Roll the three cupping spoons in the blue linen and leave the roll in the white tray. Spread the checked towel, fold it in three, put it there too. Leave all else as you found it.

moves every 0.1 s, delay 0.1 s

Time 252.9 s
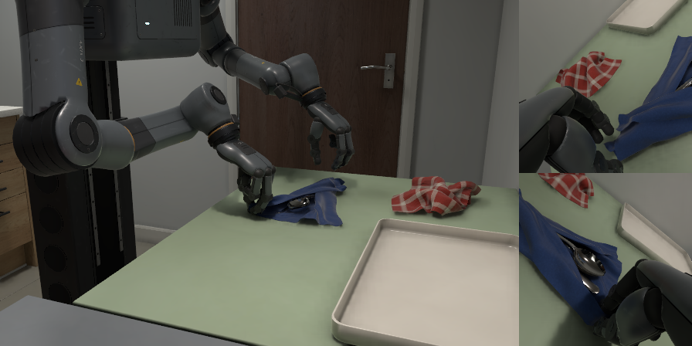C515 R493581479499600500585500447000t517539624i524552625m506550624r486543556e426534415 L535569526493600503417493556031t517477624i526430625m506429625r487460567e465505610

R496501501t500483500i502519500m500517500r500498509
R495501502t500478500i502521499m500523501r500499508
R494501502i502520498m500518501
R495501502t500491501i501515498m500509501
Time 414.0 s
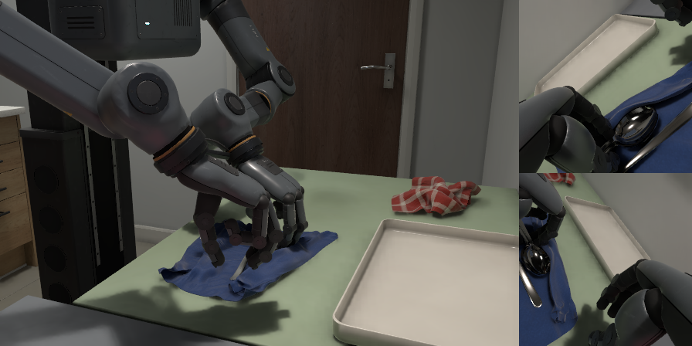C515 R487566389500600500599500512027t517525623i525568624m506568624r487541567e388469378 L502580434501600500410501544011t516467623i525440625m506440625r487460567e502527533

Lt500496500i499505500m500506500
Lt500501500i499506500m500501499
Li499506500
Lt501497499i500502499m500503499
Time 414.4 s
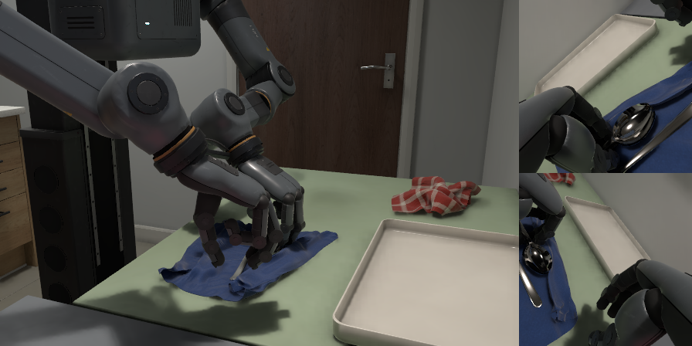C515 R487566389500600500599500512027t517525623i525568624m506568624r487541567e388469378 L502580434501600500410501544005t516466624i524444625m506444625r487460567e502527533

Lt501492498i500502498m500505499r500500498
Lt501488497i500503498m500507498r500500497
hold
Lr500500497
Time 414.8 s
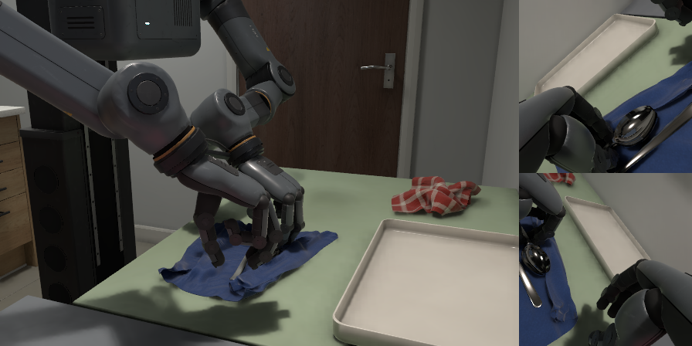C515 R487566389500600500599500512027t517525623i525568624m506568624r487541567e388469378 L502580434501600500410501544001t517464623i524445625m506447624r487460565e502527533

Lr500500497
hold
Lt501493498r500500497
hold
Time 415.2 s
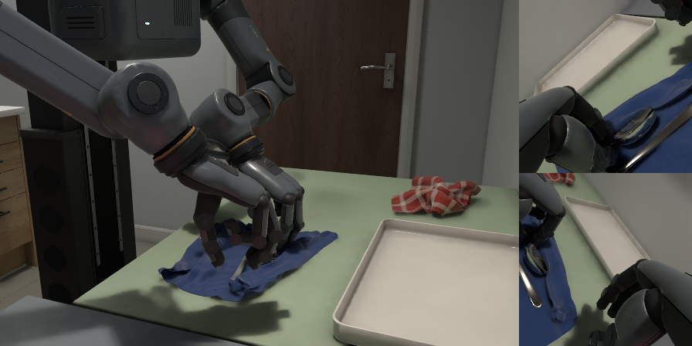C515 R487566389500600500599500512027t517525623i525568624m506568624r487541567e388469378 L502580434501600500410501544000t517461623i524446624m506448624r487460561e502527533

hold
L499494500r500499497
L498489499500501500500
L495490494500502500500
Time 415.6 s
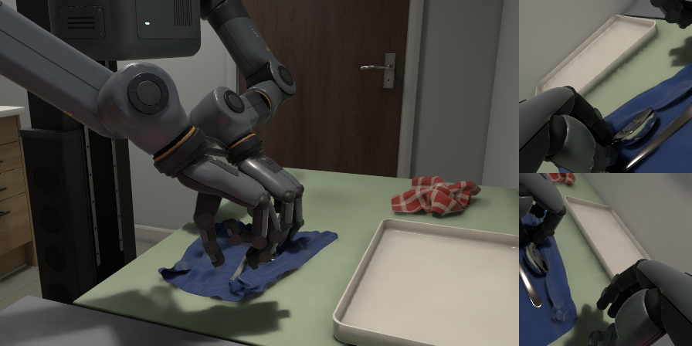C515 R487566389500600500599500512027t517525623i525568624m506568624r487541567e388469378 L501577434501600500410501544000t517461622i524446624m506448624r487459558e502526533

L493493489500503500500
L491496485500503500500i500504499r500499499
L491499483500503500500
L492502485r500499499
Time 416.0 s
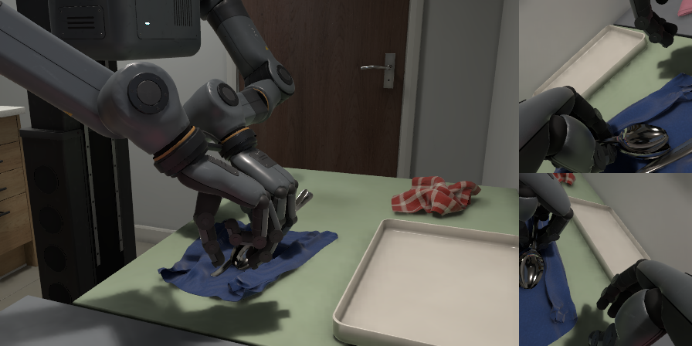C515 R487566389500600500599500512027t517525623i525568624m506568624r487541567e388469378 L498576428501600500412501548000t517459622i524447624m506450623r487458557e501526527

L493504488500502500500t501495499m500502500e498497488
L496506493
L499507497
Li500504499m500503499
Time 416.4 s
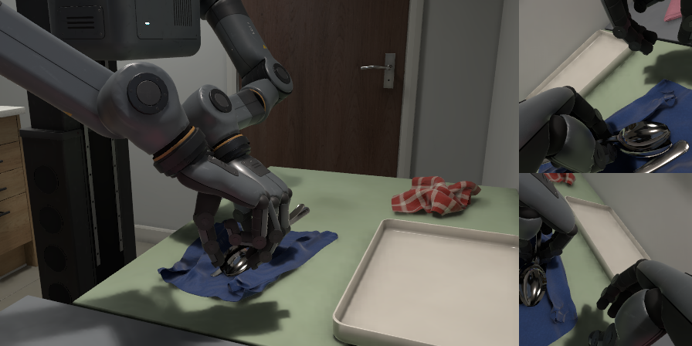C515 R487566389500600500599500512027t517525623i525568624m506568624r487541567e388469378 L496578424501600501413500550000t517459622i524447624m506450624r486457556e500525524

L500501500t501495498
Lt500497499i500503499m500502499
Lr500500501
hold
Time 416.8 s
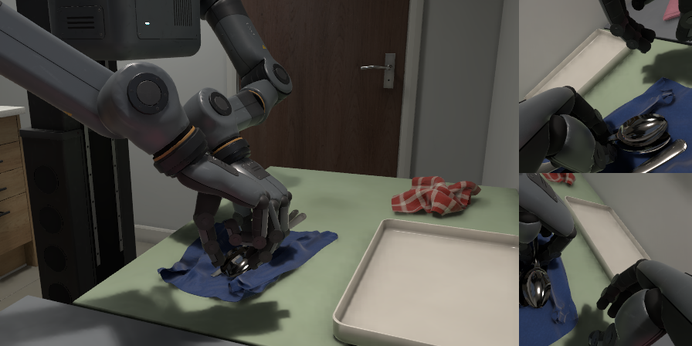C515 R487566389500600500599500512027t517525623i525568624m506568624r487541567e388469378 L496579424501600500413501550000t517459622i524448624m506450624r486457557e500525524

L498501501t500498500m500501500
L496503502t500499500i500501500r500501502
L496503502r500501502
L497503501t500498499i500502499r500501503
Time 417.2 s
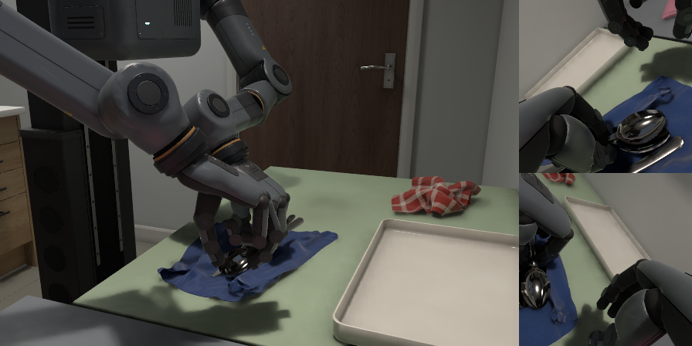C515 R487566389500600500599500512027t517525623i525568624m506568624r487541567e388469378 L495580425501600500413501550000t517460623i524447625m506450624r487458558e499526524

Lt501497499
hold
hold
Li500503499
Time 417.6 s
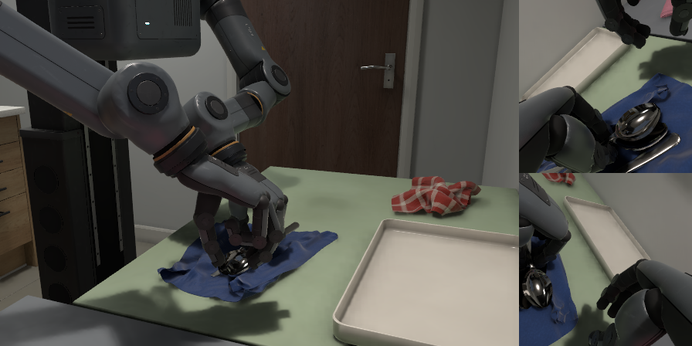C515 R487566389500600500599500512027t517525623i525568624m506568624r487541567e388469378 L494580425501600500413501550000t517460623i524448624m506450624r487459560e499526524

Lt500498500i500501500m500500499
Lt500504500i500495500m500494500r500501502
Lt500510501i501489501m500487501r500501505
Lt500512500i501488500m500486500r500501505
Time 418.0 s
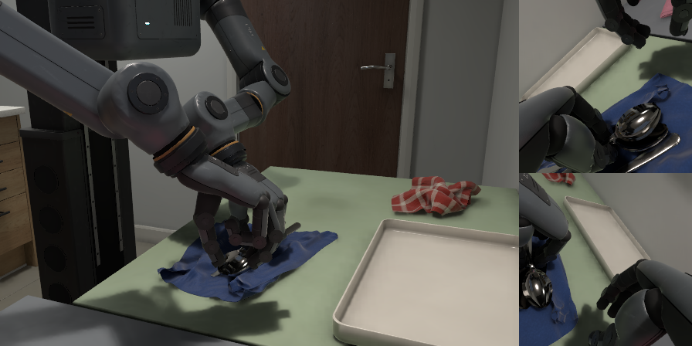C515 R487566389500600500599500512027t517525623i525568624m506568624r487541567e388469378 L494580425501600500413501550000t517461623i524446624m506447624r487459562e499526524

Lm500487500r500500504
Lt500505500m500494500
Li500498500
Lm500501500
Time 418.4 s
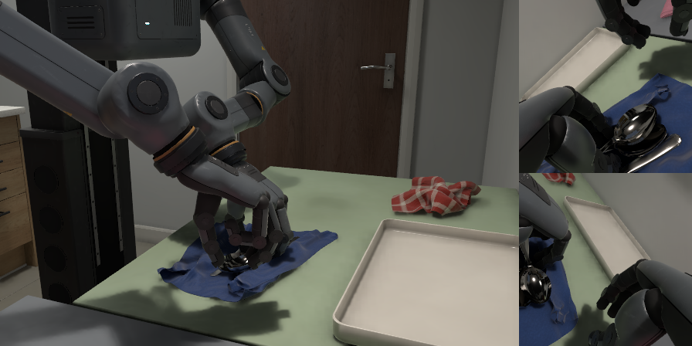C515 R487566389500600500599500512027t517525623i525568624m506568624r487541567e388469378 L494580425501600500413501550021t517471623i525435625m506433624r487460566e499526524

Lm500501500
hold
hold
hold
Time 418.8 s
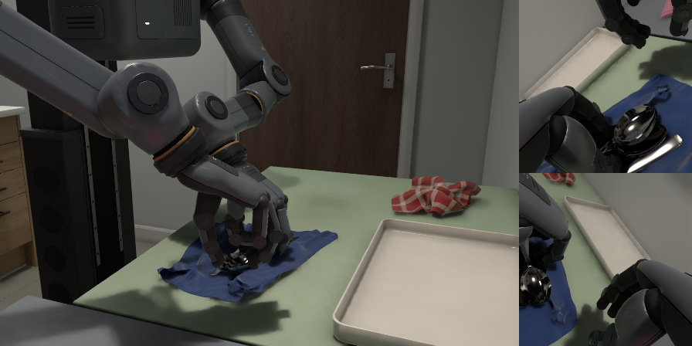C515 R487566389500600500599500512027t517525623i525568624m506568624r487541567e388469378 L494580425501600500413501550021t517472623i525434625m506434624r487459566e499526524

hold
hold
L500496501
L500488501500501500500
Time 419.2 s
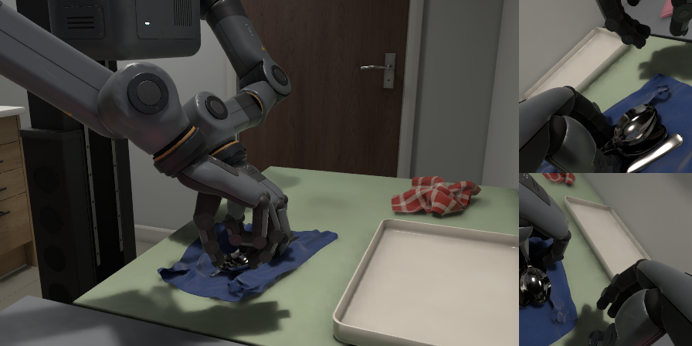C515 R487566389500600500599500512027t517525623i525568624m506568624r487541567e388469378 L494580425501600500413501550021t517472623i525434625m506434624r487459566e499526524

L501481501500503500500
L503477502500505500500
L508480506500508500500
L513487510500513500500e522490518
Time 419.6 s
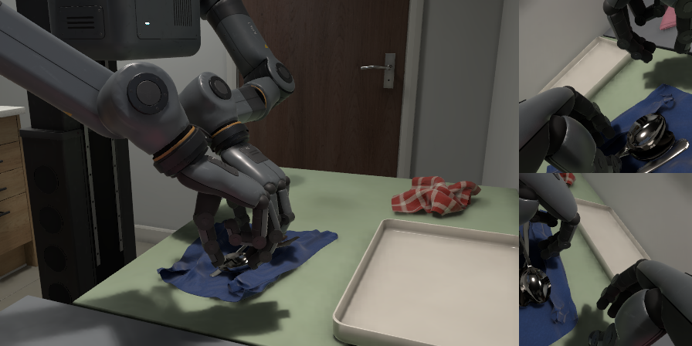C515 R487566389500600500599500512027t517525623i525568624m506568624r487541567e388469378 L496571426501600500418501557021t517472623i525434625m506434624r487459566e503524527

R500501503500501500500 L517493512500516501500
R500503508500503500500 L518498513500517501500
R500505513500505500500 L518500514500518500500
R499508518500507500500 L518500514500518500500
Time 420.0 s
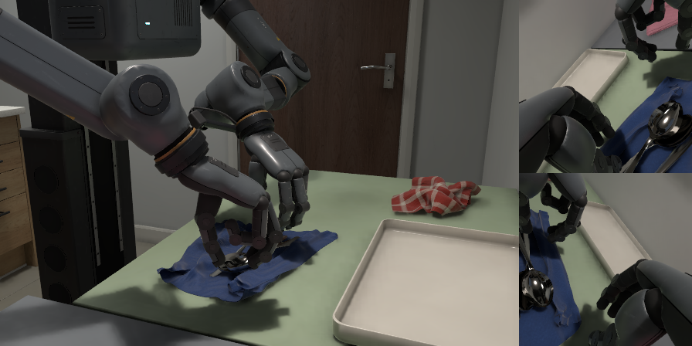C515 R487567393500600500600500508027t517525623i525568624m506568624r487541567e386475380 L504569432500600500435500576021t517472623i525434625m506434624r487459566e513519538

R499508518500508500500 L518500513500518500500
R499506514500506500500 L518500513500518500500
R500503509500504500500 L519500514500517500500e518479521
L519501514500517500500e517477520
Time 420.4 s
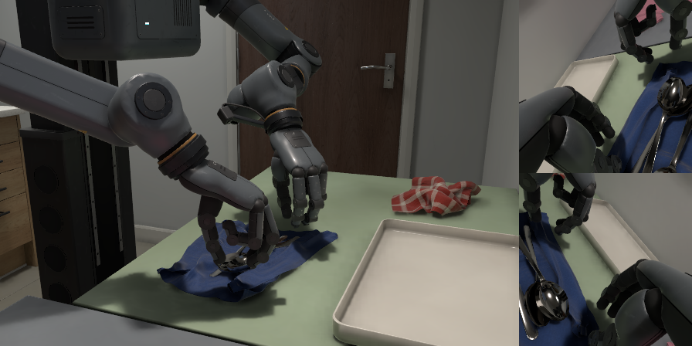C515 R487570399500600500600500498027t517525623i525568624m506568624r487541567e381486385 L512569437501600500458500591021t517472623i525434625m506434624r487459566e521511548

L518501513500517500500e515477517
L517500513500517500500
L515500511500515501500
L512500508500511501500
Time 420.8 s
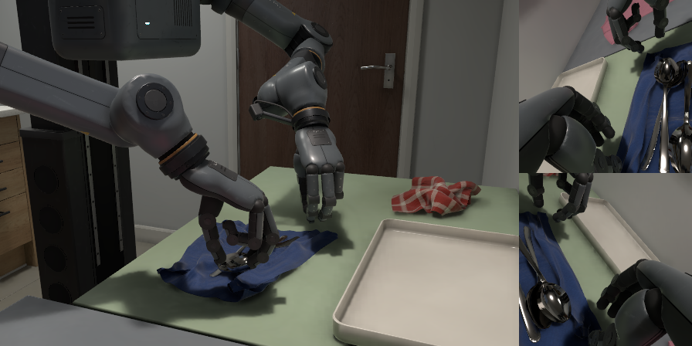C515 R487570399500600501600500498027t517525623i525568624m506568624r487541567e381487385 L519569443500600500482500598021t517472623i525434625m506434624r487459566e527501554

L507500505500506500500
L503500503
hold
L500500500500500500500
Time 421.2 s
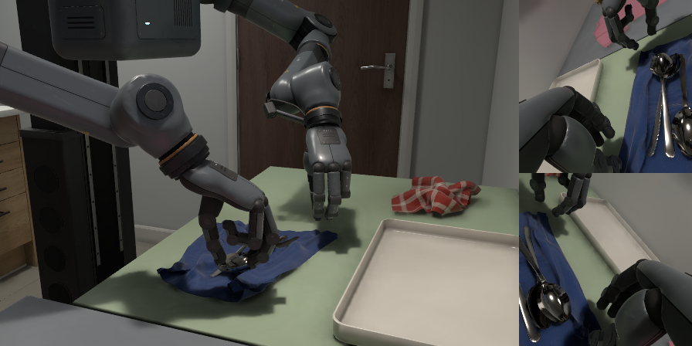C515 R487570399500600501600500498027t517525623i525568624m506568624r487541567e381487385 L521569444500600500487500599021t517472623i525434625m506434624r487459566e528499555

hold
R500501501t500502500 L500500500500498500500
R499503501500501500500t500508499i500497500m500497499r500500498 L500501501500495500500
R499505501500502500500t500502500i500499500m500499500r500500499 L500502501500491500500
R499507501500502500500t500508498i500496499m500495499r500500498 L500504502500487500500
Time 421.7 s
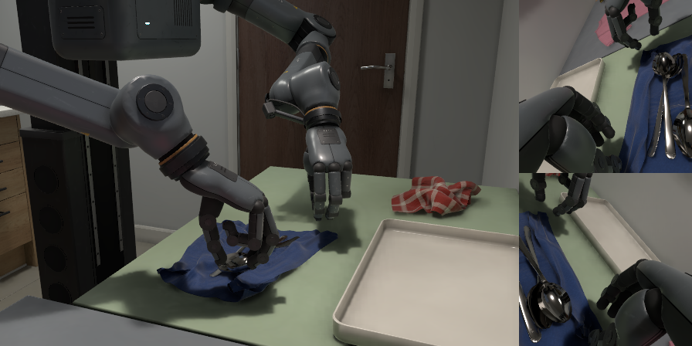C515 R487571399500600501600500497022t517529623i525567624m506567624r487541566e381489386 L521570444500600500482500598021t517472623i525434625m506434624r487459566e527501556

R499509501500503500500t500497501i500501501m500500501r500500501 L501504503500484500500
R499510501500503500500i500501501 L501505503500483500500
R499510501500503500500 L501505502500483500500
R499509501 L501505502500483500500
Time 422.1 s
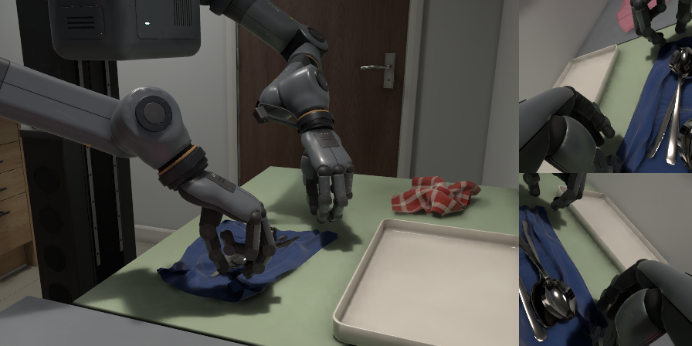C515 R486574399500600501600500494021t517529623i525567625m506566624r487541566e380492388 L522571445500600500462500593021t517472623i525434625m506434624r487459566e523507557

R499507501t500499500 L501504503500483499500e490513498
R500505500 L500504503500483500500
R500505500500501500500 L500506503500483500500
R500505500 L501506502500484500500
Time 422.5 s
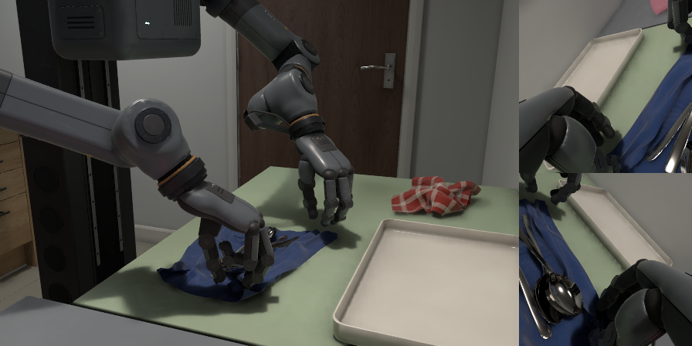C515 R486578400500600501600501492024t517527624i525567625m506567625r487541567e380496390 L522574447500600500437500578021t517472623i525434625m506434624r487459566e516516555

R500504500 L500509502500486500500
R501503500 L499513501500489500500
R500503500 L499514500501493499500
R500503500 L500512500
